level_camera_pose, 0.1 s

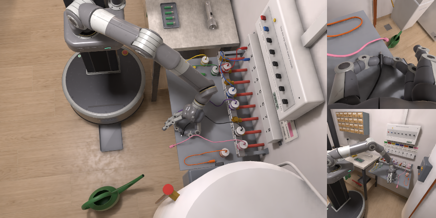R 196 1587 396, -35 72 -60, -90 -8 43, 7, tips 0 -18 157, 30 94 177, 0 13 161, -30 94 177. Base. Camera 1597, 6 95 31, 100 -6 0
R549897349465572440410492543007t500500500i500500500m500500500r500500500 B500500500

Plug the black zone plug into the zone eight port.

R549897349465572440410492543015t500495500m500504500
